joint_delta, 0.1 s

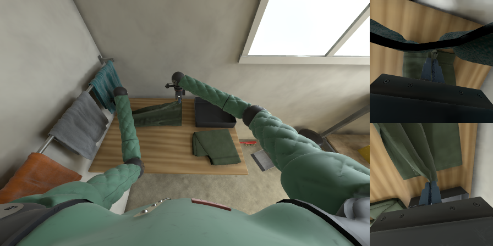R joints 59 15 -69 78 53 -91 -34, 874 44 944, 10 0 -100, 100 -1 10, 4. L joints 26 3 18 86 -17 -104 67, 817 477 872, 5 22 -97, 100 -2 5, 5. Torso joints 853. Base. Head 0 52. Camera 142 2 1605, 61 0 -79, 0 -100 0

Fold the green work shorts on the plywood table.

R496524501579497473544496 L483497503541501487493501 B500500500
